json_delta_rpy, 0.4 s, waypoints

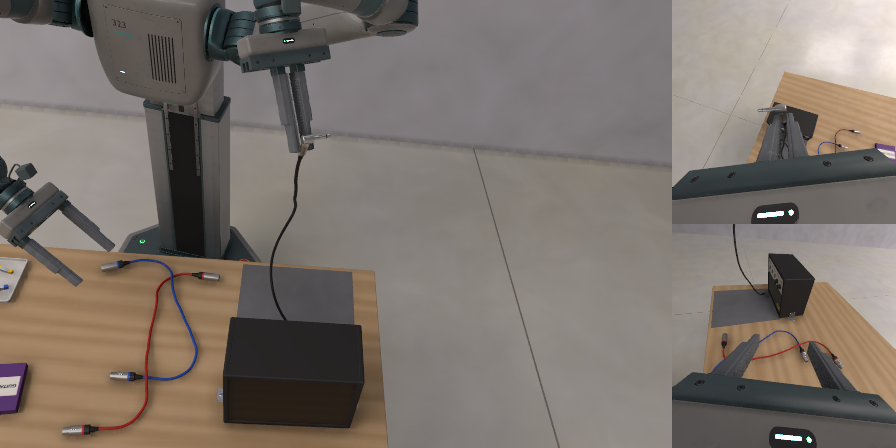R 655 88 220, 17 81 -56, 98 -20 0, 90. L 624 473 593, 48 36 -80, 60 -80 1, 11. Camera 1343 579 1159, -71 -3 -71, -17 98 13

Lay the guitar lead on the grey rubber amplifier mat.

{"right": {"position": {"x": -0.1, "y": 0.2, "z": 0.1}}, "left": {"position": {"x": -39.1, "y": -10.4, "z": -153.9}, "rotation": {"roll": 0.5, "pitch": 0.3, "yaw": -12.8}, "grip": 0.00}}
